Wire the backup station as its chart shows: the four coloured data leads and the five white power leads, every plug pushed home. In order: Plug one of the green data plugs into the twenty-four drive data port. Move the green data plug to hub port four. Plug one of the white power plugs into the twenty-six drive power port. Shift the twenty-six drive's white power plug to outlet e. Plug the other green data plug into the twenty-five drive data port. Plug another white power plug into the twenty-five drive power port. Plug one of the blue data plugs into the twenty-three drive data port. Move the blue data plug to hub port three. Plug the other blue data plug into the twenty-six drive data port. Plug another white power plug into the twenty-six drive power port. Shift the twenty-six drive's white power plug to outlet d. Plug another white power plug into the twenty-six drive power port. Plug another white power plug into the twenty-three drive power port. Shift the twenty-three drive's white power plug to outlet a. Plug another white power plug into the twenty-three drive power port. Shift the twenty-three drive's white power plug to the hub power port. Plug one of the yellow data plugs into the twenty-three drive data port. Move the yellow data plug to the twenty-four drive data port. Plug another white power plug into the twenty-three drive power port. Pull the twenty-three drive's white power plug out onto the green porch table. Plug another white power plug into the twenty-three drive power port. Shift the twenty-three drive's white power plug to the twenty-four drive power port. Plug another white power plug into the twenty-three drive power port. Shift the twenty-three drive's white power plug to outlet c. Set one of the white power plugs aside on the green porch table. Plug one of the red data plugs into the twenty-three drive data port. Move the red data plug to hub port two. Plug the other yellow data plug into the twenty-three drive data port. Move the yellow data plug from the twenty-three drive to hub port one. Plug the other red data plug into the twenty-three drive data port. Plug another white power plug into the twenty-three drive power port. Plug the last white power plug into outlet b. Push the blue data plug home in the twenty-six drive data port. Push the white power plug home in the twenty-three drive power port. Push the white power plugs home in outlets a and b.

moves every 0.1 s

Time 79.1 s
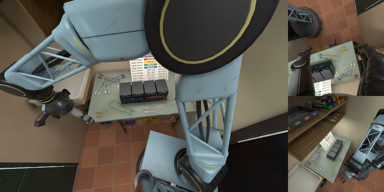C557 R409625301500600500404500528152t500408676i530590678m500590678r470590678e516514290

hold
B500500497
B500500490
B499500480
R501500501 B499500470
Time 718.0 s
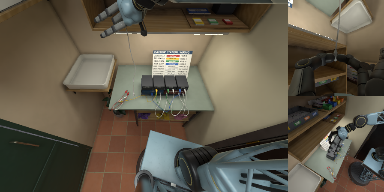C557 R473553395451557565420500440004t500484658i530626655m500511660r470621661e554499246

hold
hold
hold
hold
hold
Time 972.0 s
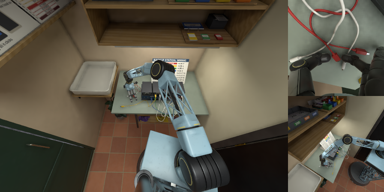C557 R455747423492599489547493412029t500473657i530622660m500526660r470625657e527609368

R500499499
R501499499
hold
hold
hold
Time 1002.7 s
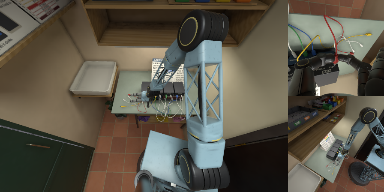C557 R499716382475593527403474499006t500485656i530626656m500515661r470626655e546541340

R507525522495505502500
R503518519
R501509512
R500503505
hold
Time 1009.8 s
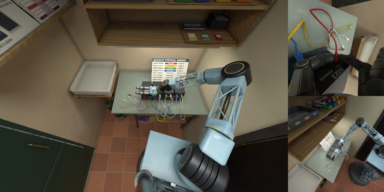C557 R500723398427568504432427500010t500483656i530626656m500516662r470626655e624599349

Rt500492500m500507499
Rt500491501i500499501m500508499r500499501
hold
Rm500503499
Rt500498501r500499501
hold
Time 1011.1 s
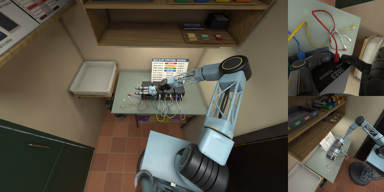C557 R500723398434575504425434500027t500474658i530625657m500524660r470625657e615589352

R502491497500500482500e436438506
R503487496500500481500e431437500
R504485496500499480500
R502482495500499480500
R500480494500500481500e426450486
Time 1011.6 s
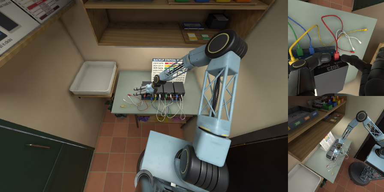C557 R503717396461592504408461499027t500474658i530625657m500524660r470625657e582559351

R500483495500500485500
R501490498500500491500
hold
hold
hold
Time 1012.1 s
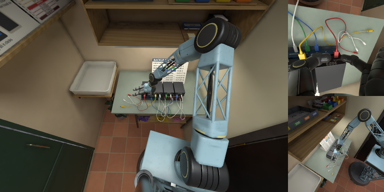C557 R503713395474596504404474500027t500474658i530625657m500524660r470625657e567550347

hold
hold
Rt500494507m500506506
Rt500477517m500525517
Rt500453521m500549520
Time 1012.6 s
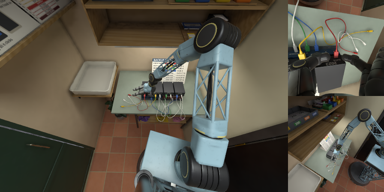C557 R503713395474596504403474499041t500468664i530625657m500532667r470625657e567550347

Rt500443513m500556512
Rt500457504m500538503
Rt500476498m500522497
Rt500488497
hold
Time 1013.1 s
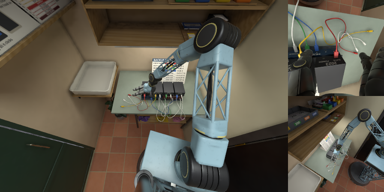C557 R503713395474596504403474499152t500411677i530625657m500589679r470625657e567550347

Rt500500499m500502498
Rt500498499m500495501
Rt500499499m500480506
Rt500495496
Rt500506502m500480505
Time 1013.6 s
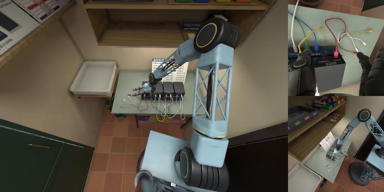C557 R503713395474596504404474499143t500410677i530625657m500576683r470625657e567550347

Rt500506502m500480503
Rt500505502m500480502
Rt500503501m500480501
Rm500484500
Rm500488499
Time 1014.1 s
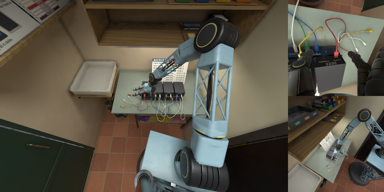C557 R503713395474596504403474499110t500415678i530625657m500548686r470625657e567550347

Rm500491498
Rm500492498
Rm500493498
Rt500502498m500485494
R499500498503500500500t500506498
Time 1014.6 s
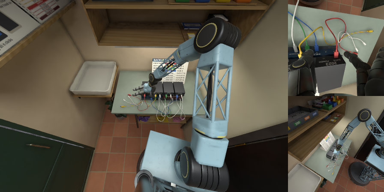C557 R503713395474596504403474499095t500415678i530625657m500534682r470625657e567550347

R498500497507501499500t500509498m500491496
R496499495511501499500t500511499
R495499494513501498500t500512499
R495500494512501498500t500512499
R495500495511501497500t500512500
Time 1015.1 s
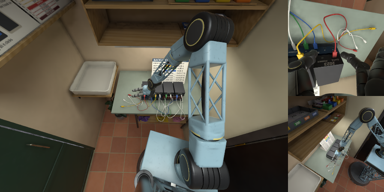C557 R501713393475595521403476497072t500431676i530625657m500525678r470625657e551543342

R496501496511501497500t500512500
R497502496511502497500t500512500
R498503497511502497500t500512500e444499485
R498504499511502496500t500512500e447503486
R499505500512502495500t500512500e448506486
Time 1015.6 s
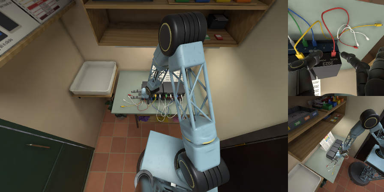C557 R500714392480590538402480495055t500447676i530625657m500525678r470625657e526541336

R499505499513503494500t500512500e445510486
R499505499514503493500t500512500e445513486
R499505500515504492500t500512500e447517487
R500507500516504491500t500512500e447522487
R500508500514504492500t500513500e449525487
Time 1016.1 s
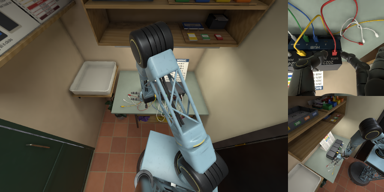C557 R500716393492580559400492497039t500463676i530625657m500525678r470625657e502548330

R500508501511503493500t500506498i500499501m500490497r500499501e456524490
R500509502507502495500t500501500i500499500m500499500r500499500e469521495
R501510503504501497500t500502500m500501500e483517501
R500509503t500505499m500498499e492512503
Rt500513496i500499501m500483494r500499501e497506502
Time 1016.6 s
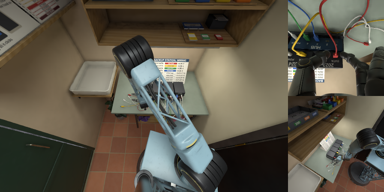C557 R500720394499573568400499500029t500470676i530620661m500523677r470620661e490557329

R500501500t500502500i500505496m500502501r500505496
Ri500505496m500507502r500505496
Rt500496502m500512503
Ri500503497m500506501r500503497
Rm500502500
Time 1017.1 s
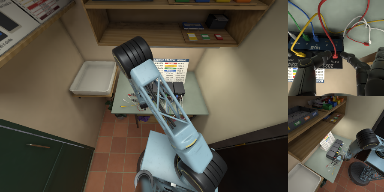C557 R500721394499573568400499500028t500473676i530624658m500525678r470624658e489557329

hold
hold
R501499502500500501500t500503500m500497500
R501498504t500504500m500496500
Rt500505500
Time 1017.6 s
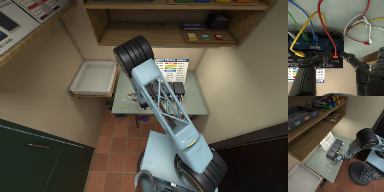C557 R500720395499573568400498500024t500476676i530625657m500523678r470625657e490557329

R500499501t500504500m500496500
Rt500504500m500496500
Rt500504500m500496500
Rt500505500m500496500
Rt500499500m500496500
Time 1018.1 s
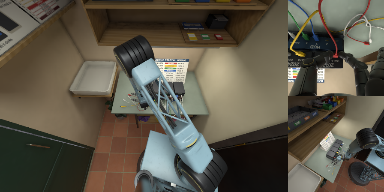C557 R500720395499573568400498500015t500480676i530625657m500518678r470625657e490557329

Rt500501500m500499500
Rt500511496i500496503m500483493r500496503
Rt500524489i500493506m500467483r500493506
Rt500531483i500493506m500457473r500493506
Rt500530484i500492506r500492506
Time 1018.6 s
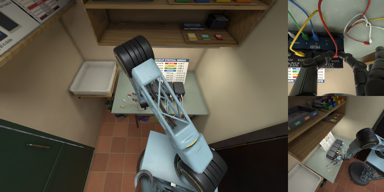C557 R500720396499573568400498500010t500482675i530618662m500516677r470618662e490557329

Rt500530484i500492506m500457473r500492506
Rt500529485i500492506r500492506
Ri500508493r500508493
Ri500514489r500514489
hold
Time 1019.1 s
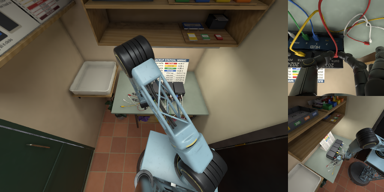C557 R500720396499573568400498500010t500483675i530623659m500516677r470623659e490557329

hold
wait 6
R500500497
R500500494
R500500491
R500499488
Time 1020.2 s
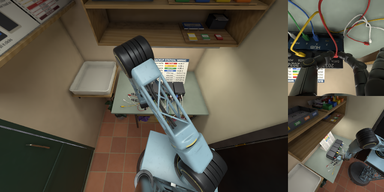C557 R500720394499573568400498500010t500482675i530626655m500516677r470627655e490557329

R499499486
R499499489
R500500493
hold
hold
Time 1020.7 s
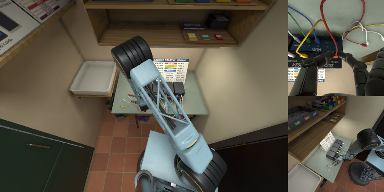C557 R500720390499573568400498500010t500483675i530626655m500516677r470626655e489556328

hold
R505506501500498500500
R510514500499497499500
R515522501499497499500
R516525501
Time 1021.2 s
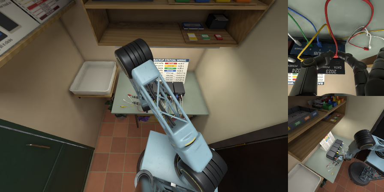C557 R504727390497574567400499496010t500483675i530626655m500516677r470627655e490561332

R515526501
R513524501500501501500
R509520501501503501500
R506516501501503501500
R502509501
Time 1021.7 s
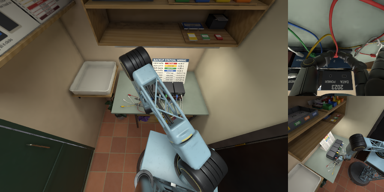C557 R509737391498573568400498499010t500483675i530626655m500516677r470626655e490573340

hold
R501500500
hold
hold
hold
R501499504
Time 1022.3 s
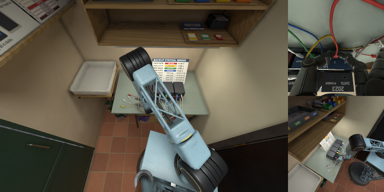C557 R509737391498573568400498499010t500483675i530626655m500516677r470626655e490574341

R501498507500501500500
R501498508
R500499506
R500500505
R500500506
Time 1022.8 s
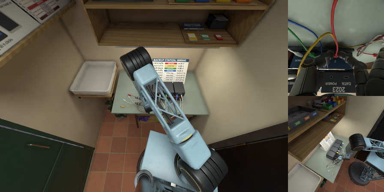C557 R509737394499573568400498500010t500483675i530626655m500516677r470626655e491573341

hold
R500499505
hold
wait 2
R500500504
R501500506
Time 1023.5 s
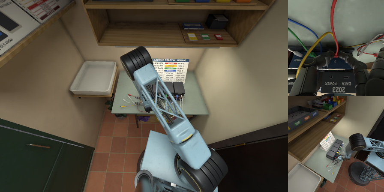C557 R509737395499574568400498500010t500483675i530626655m500516677r470626655e491573341

R501500508
R500500509
R500500511
R500500511
R501499511
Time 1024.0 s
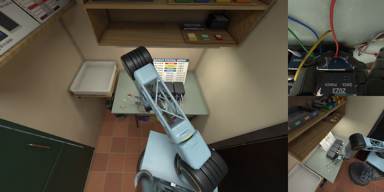C557 R509737396499574567400498500010t500483674i530626655m500516677r470626655e492573341

R500499512
R500499513
hold
R500500511
R500500509
R500500507
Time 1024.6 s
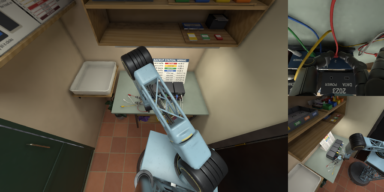C557 R510737397499574567400499500010t500483674i530626655m500516677r470626655e492573342

R500500505
R500500504
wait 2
R500499503
R499499502
R499500501
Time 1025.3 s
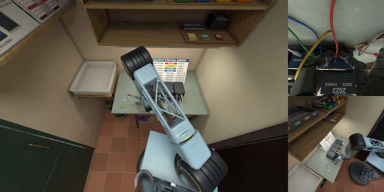C557 R509737396499574568400498500010t500483674i530626655m500516677r470626655e491573341

hold
hold
hold
Rt500493500m500505499
Rt500489500m500508499
Rt500486499m500508498
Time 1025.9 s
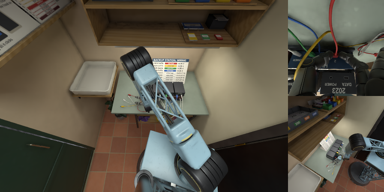C557 R509737396499573568400498500018t500479674i530626655m500520676r470626655e491573341

Rt500487500m500509499
Rm500506501
Rt500496502m500503502
R502500501t500500503m500500502
hold
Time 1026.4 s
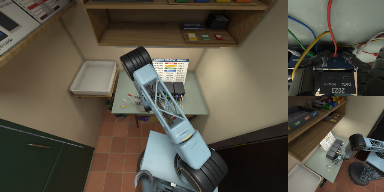C557 R509737396499573568400498501029t500474674i530626655m500526677r470626655e491573341

hold
hold
hold
R501499496t500499502
R501497491
R501494487
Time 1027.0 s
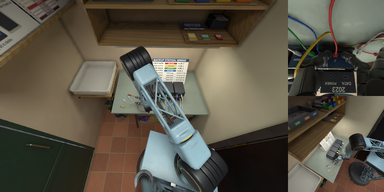C557 R509736395499573568400498500027t500475676i530626655m500526677r470626655e491573340

R500490485
R500486482m500499500
R500481479499500500500
R500472479496499500500m500499501
R500464482492500500500
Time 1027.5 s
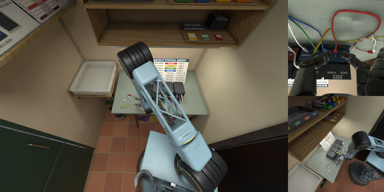C557 R509728385498575566400498500027t500474677i530626655m500525677r470626655e491563335

R501459488488500500500e520443468
R500459493486500500500e521444464
R500464497484500500500e529450471
R501471500482501500500e537459482
R502482502487501500500e530475492
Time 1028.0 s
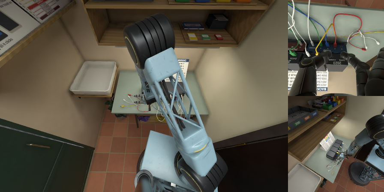C557 R509710381498588547400498500027t500474677i530626655m500525678r470626655e504537321

Re515490498
R499499500498500500500e504498501
Re501499500
hold
hold
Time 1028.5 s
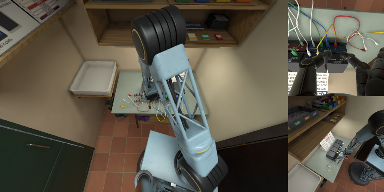C557 R509708381498591542400498501027t500474677i530626655m500525678r470626655e508535320

Rt500500499i500499501r500499501
Rt500499499m500501500
Rt500496499m500504500
Rt500493500i500499501m500508500r500499501
Rt500490500m500510500
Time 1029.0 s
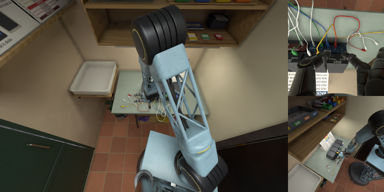C557 R509708381498591542400498501036t500470676i530625656m500529678r470625656e508535320

Rt500489500m500512500
Rt500488500m500512500
Rt500488500m500512500
Rt500487500m500512500
Rt500487500m500512500
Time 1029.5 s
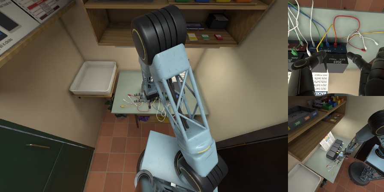C557 R509708381498591542400498501069t500454676i530625657m500547678r470625657e508535320

Rt500515500m500486500
Rm500486500
Rm500486500
Rt500510499m500488499
hold
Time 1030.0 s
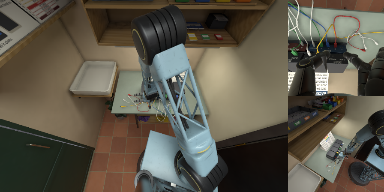C557 R509708381498591542400498501039t500470676i530625657m500532678r470625657e508535320

hold
hold
hold
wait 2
R503505501502500501500t500502500m500498500
R506511502505500501500t500505500m500496500
